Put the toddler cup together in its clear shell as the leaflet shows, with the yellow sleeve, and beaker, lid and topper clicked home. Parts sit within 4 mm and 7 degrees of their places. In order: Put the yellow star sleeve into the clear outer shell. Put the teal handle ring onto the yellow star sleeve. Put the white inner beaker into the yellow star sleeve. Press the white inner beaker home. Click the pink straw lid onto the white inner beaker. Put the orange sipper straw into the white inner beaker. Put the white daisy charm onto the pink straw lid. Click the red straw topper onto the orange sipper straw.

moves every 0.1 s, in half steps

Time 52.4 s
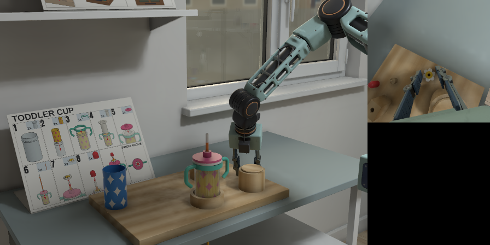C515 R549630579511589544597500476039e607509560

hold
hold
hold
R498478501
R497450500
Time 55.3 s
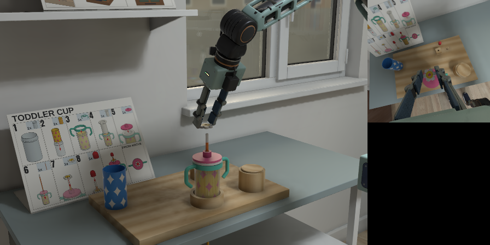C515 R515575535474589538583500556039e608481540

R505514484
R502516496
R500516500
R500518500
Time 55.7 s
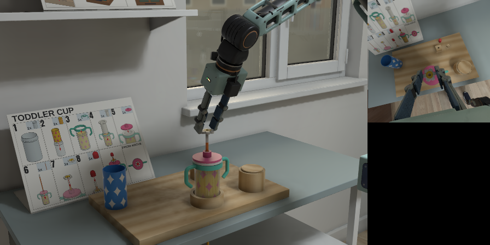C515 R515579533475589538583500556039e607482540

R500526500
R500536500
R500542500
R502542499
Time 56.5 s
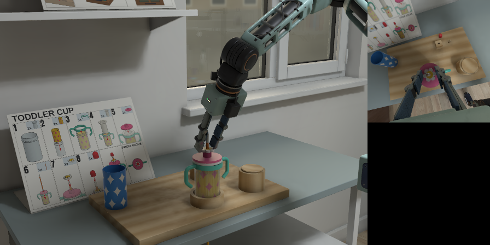C515 R515592533475589538583500556039e602488543

hold
hold
R500500500500500500513
hold
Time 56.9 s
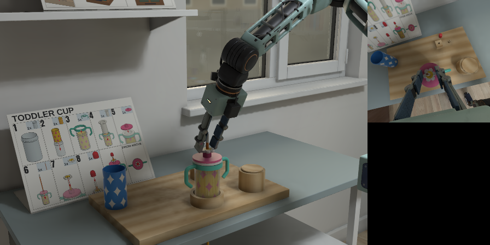C515 R515592533475589538583500556041e602488543

hold
hold
R500496503
R499480508
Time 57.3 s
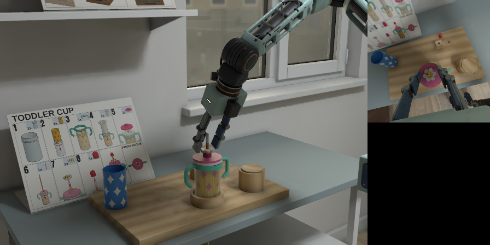C515 R515591533475589538583500556052e602487543

R499468521501500502500
R496486554506500505500
R491516584510498507500e516514521
R491532600510498507500e513524530
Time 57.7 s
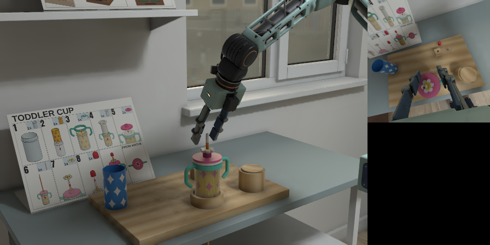C515 R514589544472587541582500557052e606487545

R489530601512498509496e512526529
R492530602513498510500e512528529
R492530602512498509500e511530527
R490530603513500507500e508532527
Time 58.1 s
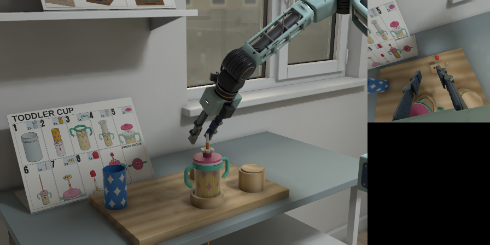C515 R512596566466581548582500558048e608493551

R491532600513500507500e506538528
R492540592512498509500e506544531
R493552583512498509500e501552532
R496568554e492558529
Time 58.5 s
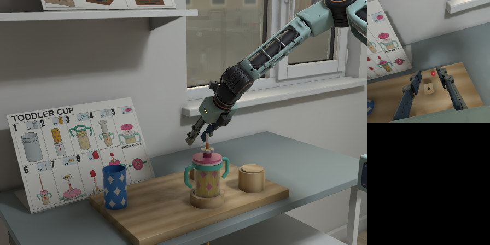C515 R510603585462576553581500558048e609503558

R497576522e485560524
R498562504501500502500
R500544500
R499520498
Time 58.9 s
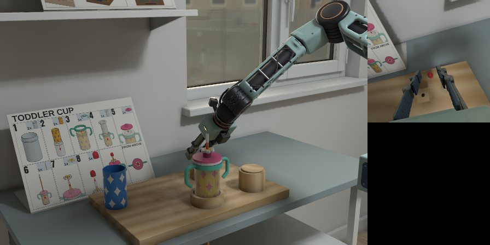C515 R509618590461574555581500558048e606513561

hold
hold
R493514508
R488530514
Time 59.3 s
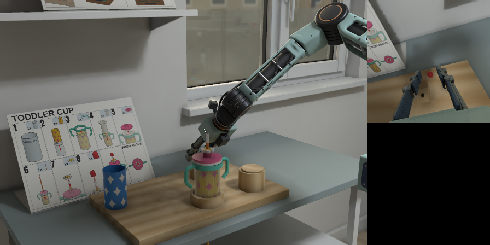C515 R509620590460574555581500558048e605515561

R488538514
R492536509
R497530502
R498522501e499522506
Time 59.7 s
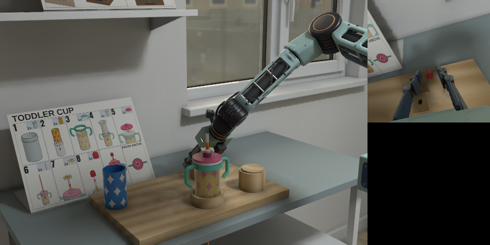C515 R507628592461574555581500558048e602521562

R500512500
hold
hold
R500500500500500500465
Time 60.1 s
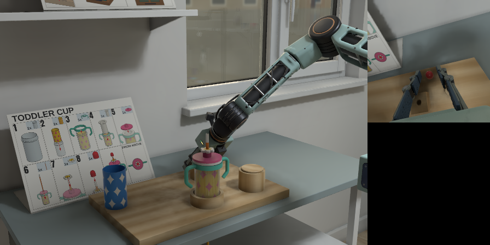C515 R507629592460574555581500558048e602522563

R500500500
hold
hold
hold
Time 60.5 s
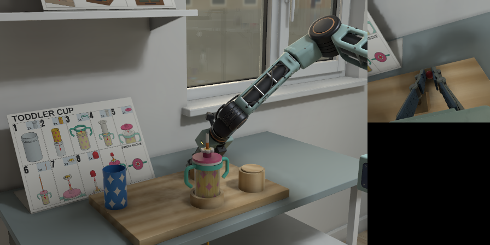C515 R507629592460574555581500558021e602522563

hold
hold
R500500500500500500492
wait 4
R500472500
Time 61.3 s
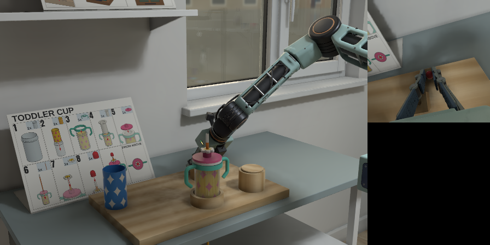C515 R507629592461574555581500558020e602522563

R501442494
R505424474e515440486
R505420451e514438482
R508424431e509436476
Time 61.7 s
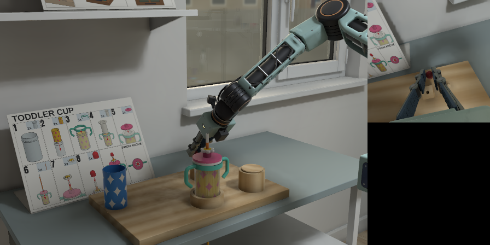C515 R508612585460573555581500559020e605510560

R511430419e505438471
R510434414e501442469
R510436414e500444467
R512436413e501444464
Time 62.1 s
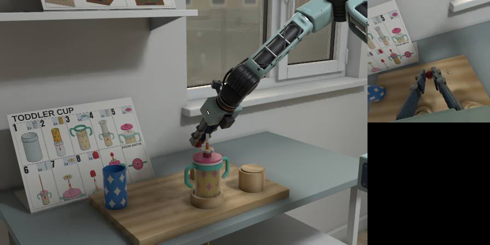C515 R511598566460573555581500559020e606497553

R512436413e500446460
R510436414e500448457
R510434414e502450456
R511438419e501454459
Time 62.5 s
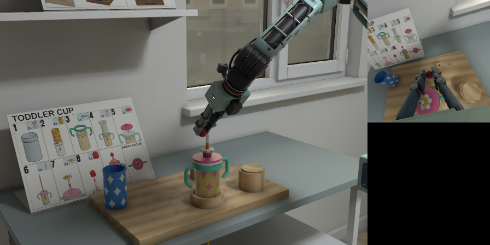C515 R514583548460573555581500559020e607486544

R509446426e501460462
R506460445e501472469
R502472463e503482480
R499486483
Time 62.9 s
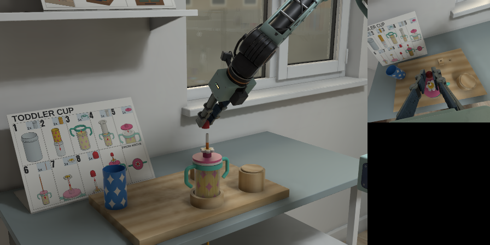C515 R515576538460573555581500559020e608479537

R499496496
hold
R500500500
R500500497
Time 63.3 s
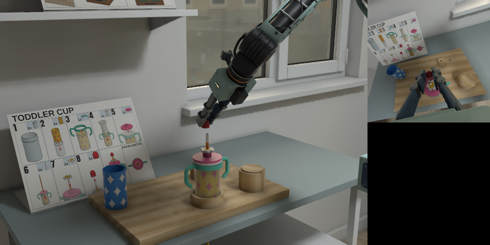C515 R515575537461574555581500558020e607479537

R503500488
R504500479
R504502479
R503508485
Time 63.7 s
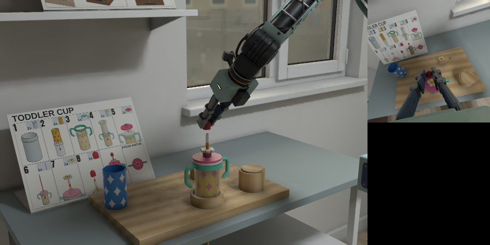C515 R516575534460573555581500558020e606478536

R501514492
R500516497
R500516500
R500514500
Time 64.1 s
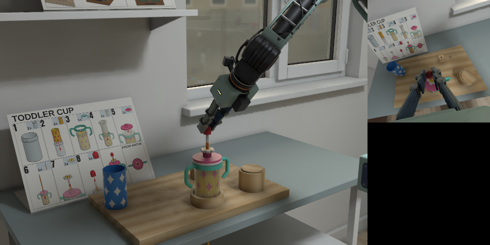C515 R516579533461573555581500558020e604479536

R500516500
R501516502
hold
R500502500
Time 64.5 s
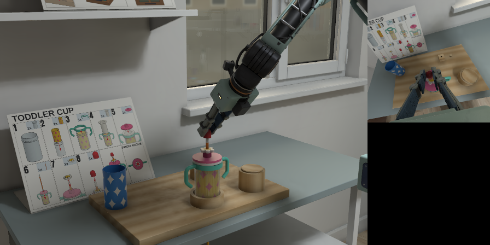C515 R516581533460573555581500558020e603481536

hold
hold
R500514500
R500522500e490516513
R502522499
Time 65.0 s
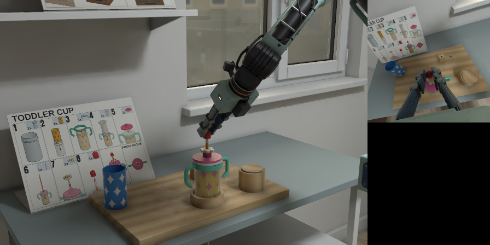C515 R516582533460572556581500558020e602482537

R501518502
R501510502
R501500502
R501498502
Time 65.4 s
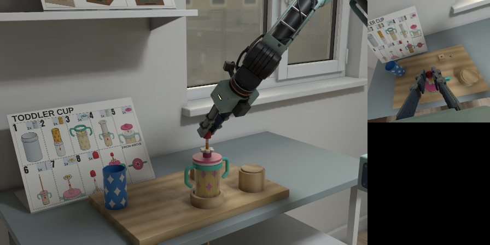C515 R516582533460573556581500558020e603481537

hold
hold
hold
R502500499500500500523
hold
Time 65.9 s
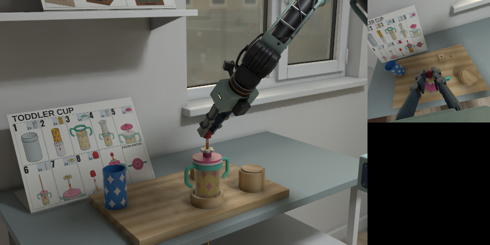C515 R516581533460573555581500558021e603481537

R500500500
hold
hold
hold
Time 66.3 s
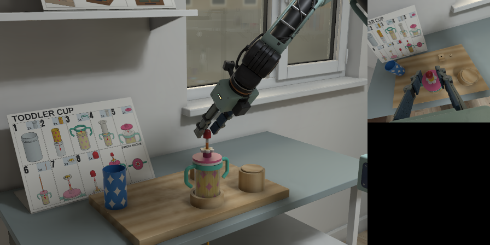C515 R516581533460573555581500559044e603481537

R500488500
R500468500
R511460484500500500508
R530466457e520472477
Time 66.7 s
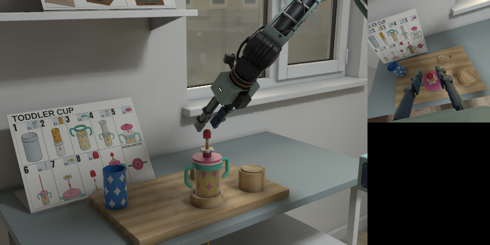C515 R517576531460574555581500559044e606477535

R546476435500500500517e517472472
R553482424e512470466
R553488427500500500509e507474462
R546490432e505478466
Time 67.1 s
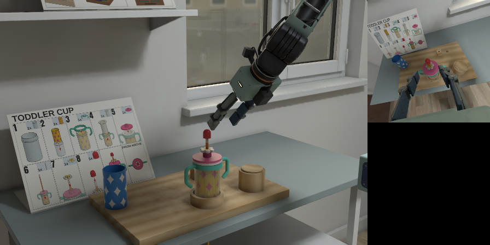C515 R528572517460573555581500559066e609471528

R539492445e501484472
R528494461e500490480
R516498478
R506500491
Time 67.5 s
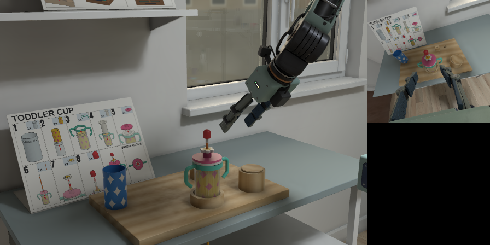C515 R534570508460573555581500559070e610468523

hold
hold
R500500500
hold
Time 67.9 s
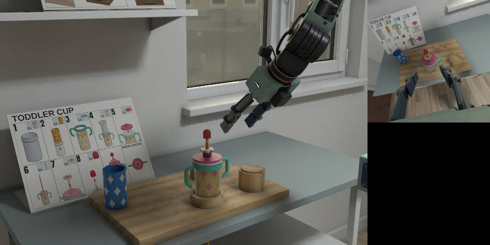C515 R534570507460573555581500559070e610468523

hold
hold
hold
hold
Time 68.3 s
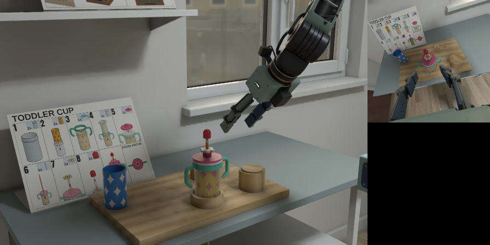C515 R534570507460573555581500559070e610468523

done
